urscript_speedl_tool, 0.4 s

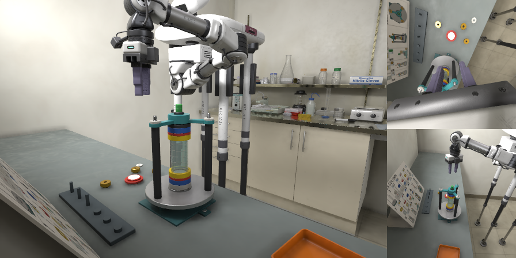R -141 24 628, -1 100 0, 22 0 98, 36. Base. Camera 302, 0 20 98, 100 0 0

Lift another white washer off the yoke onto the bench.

speedl(in_tool([-0.138, -0.210, -0.002, 0.00, 0.01, 0.00]), a=5)
rq_move(172)
set_base([0.000, 0.000, 0.000])
